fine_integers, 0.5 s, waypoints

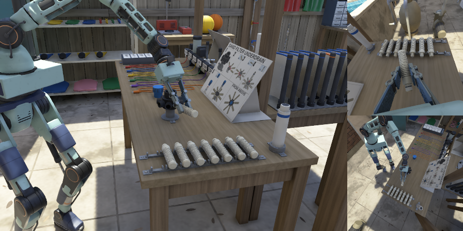R 679 229 116, 63 -33 -70, -46 -89 0, 26. Base. Camera 1142 -644 534, -46 79 -42, 86 51 2
67896,22932,11622,26597,-6510,11157,2602,0,0,0

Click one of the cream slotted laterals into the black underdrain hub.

66860,28221,8489,27742,-5722,10133,27,0,0,0
